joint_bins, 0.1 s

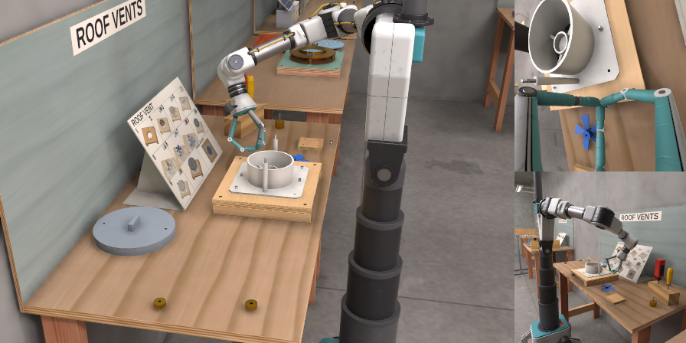R joints 69 66 -90 101 108 -82 75, 394 -325 62, -40 33 -85, 60 -61 -52, 2, tips 0 -8 166, 6 3 167, -5 4 167. Torso joints 474. Base. Camera 9 1378 850, 20 -88 -43, -97 -23 0

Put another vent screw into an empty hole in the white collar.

126 121 130 119 135 123 122 0 128 128 128 128 128 128 128 128 128 128 128 128 128
